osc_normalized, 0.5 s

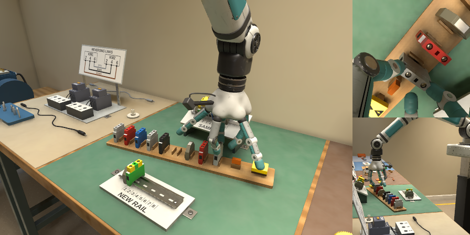R 669 -238 916, 1 5 -100, 90 -43 -1, 36, tips 0 -26 147, 109 -36 133, 15 23 147, -14 19 146, -108 -35 133. Camera 144 -244 1220, 89 21 -41, 23 -97 -1

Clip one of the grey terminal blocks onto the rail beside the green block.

[-0.187, 0.256, 0.350, -0.001, -0.001, -0.111, 0.60, 0.000, 0.000, 0.000, -0.016, 0.002, 0.013, 0.000, 0.000, 0.000, 0.000, 0.000, 0.000, 0.027, 0.007, 0.022]
